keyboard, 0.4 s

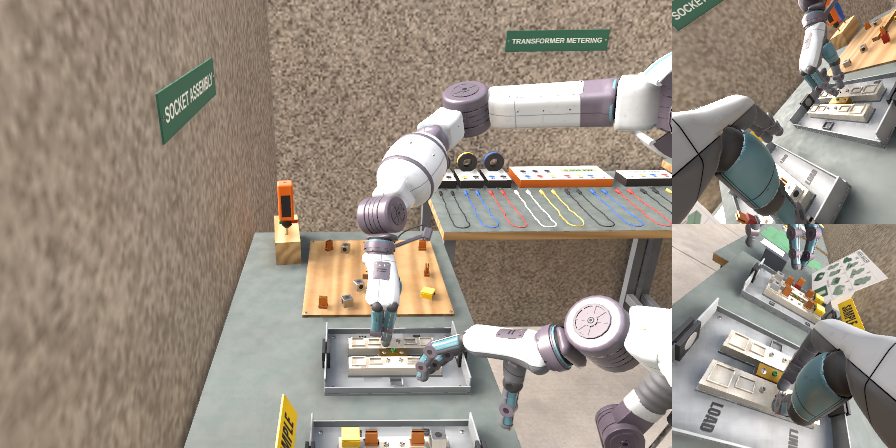R 93 691 968, 0 100 1, -16 1 -99, 0, tips 21 42 154, 24 71 155, 8 54 91. L 203 622 708, -31 95 6, 80 30 -52, 119, tips 21 14 152, 30 -130 154, 6 -130 154. Base. Camera 1592, -1 41 91, 100 1 0

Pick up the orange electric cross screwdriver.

R> z6 thumb 0 -3 0 index -1 5 0 middle 0 0 1
